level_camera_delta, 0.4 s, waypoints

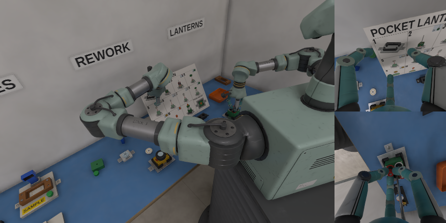R 334 640 779, 0 100 0, 21 0 98, 9, tips 0 -12 146, 12 7 147, -10 6 146. L -124 473 741, -29 74 60, 66 -30 69, 87, tips 0 52 147, 45 -25 147, -45 -26 147. Base. Camera 717, -6 63 78, 100 10 0

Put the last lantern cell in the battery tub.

R500500500500499500508t500495499i504503500m496503500 L500500500500500500501t500500500i500500500m499500500 B500500500
